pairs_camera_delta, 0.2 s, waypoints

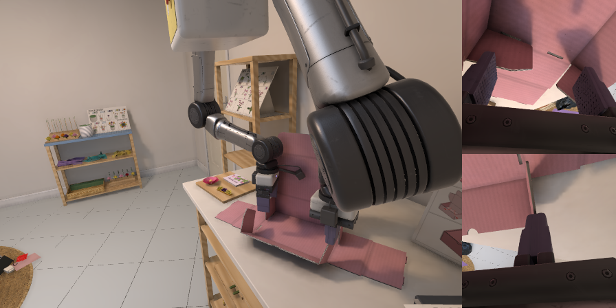R 241 196 594, 6 95 32, 79 14 -59, 0. L 120 151 811, 5 95 29, -37 29 -88, 93. Base. Camera 1293, -7 -95 -31

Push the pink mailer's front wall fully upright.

R: position x=+19 y=-2 z=+27 rotation rx=-0.1 ry=+0.0 rz=+0.1 | L: position x=+0 y=+5 z=+5 rotation rx=-1.2 ry=+0.0 rz=+0.7 grip=+1 | base forward=+0 left=+0 turn_left=+0.0
